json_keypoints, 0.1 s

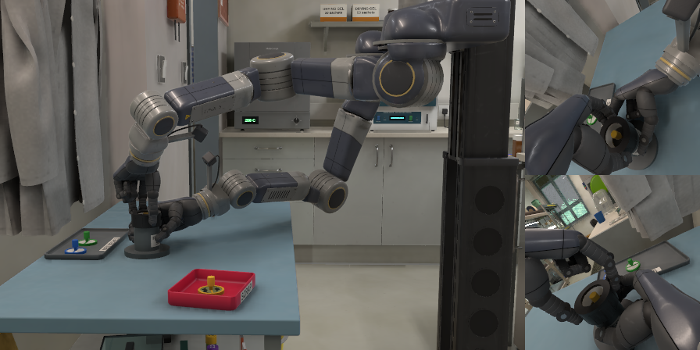R 583 117 35, 33 84 -42, 93 -36 0, 43, tips 17 14 125, 24 72 124, 6 72 124, -10 43 56, -22 42 51. L 584 123 78, 0 0 -100, -50 86 0, 50, tips 21 -14 124, 23 -80 125, 5 -77 125, -10 -43 56, -22 -42 51. Base. Camera 321 1344 331, 2 -99 -14, -100 -2 0
{"right": {"points": [543.5, 15.4, 86.1, 553.9, 128.1, 35.2, 612.5, 105.2, 35.5], "thumb": [17.4, 14.1, 125.0], "index": [23.9, 71.7, 124.3], "middle": [6.2, 72.3, 123.6], "ring": [-10.5, 43.3, 55.6], "little": [-21.9, 41.6, 50.9]}, "left": {"points": [583.3, 122.8, 197.9, 566.2, 153.1, 77.9, 601.3, 92.7, 78.0], "thumb": [20.7, -14.0, 124.5], "index": [23.2, -80.2, 125.3], "middle": [4.9, -77.5, 125.1], "ring": [-9.7, -43.2, 55.8], "little": [-22.0, -41.7, 51.3]}, "base": [0.0, 0.0, 0.000]}

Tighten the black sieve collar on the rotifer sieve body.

{"right": {"points": [545.5, 15.5, 87.3, 558.9, 126.4, 36.7, 606.7, 109.0, 36.8], "thumb": [17.3, 13.1, 125.0], "index": [23.9, 72.7, 124.3], "middle": [6.2, 73.3, 123.6], "ring": [-10.7, 43.7, 55.2], "little": [-21.3, 41.4, 51.4]}, "left": {"points": [582.5, 122.6, 198.3, 565.9, 151.2, 78.3, 599.6, 94.3, 78.3], "thumb": [20.7, -13.0, 124.5], "index": [23.2, -81.2, 125.3], "middle": [4.9, -78.5, 125.1], "ring": [-9.8, -42.6, 56.0], "little": [-21.3, -40.8, 52.1]}, "base": [-0.1, 0.1, 0.000]}
